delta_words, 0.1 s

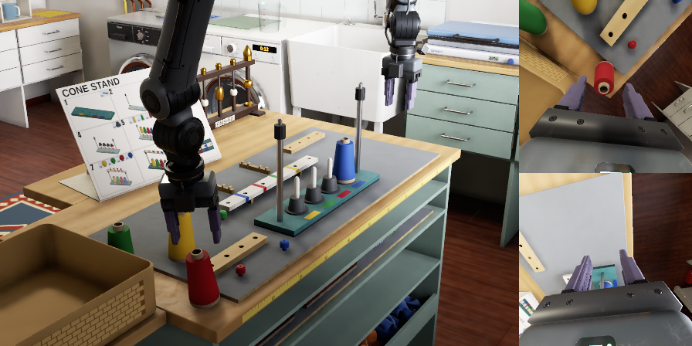R 371 555 1873, 0 100 0, 81 0 -59, 51. L -122 600 1188, 9 99 13, 99 -8 -11, 66. Base. Camera 742, 0 37 93, 100 1 0

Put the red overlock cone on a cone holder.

R right 0 L left 3 down 1 near 16 tipaway 0 B500500500
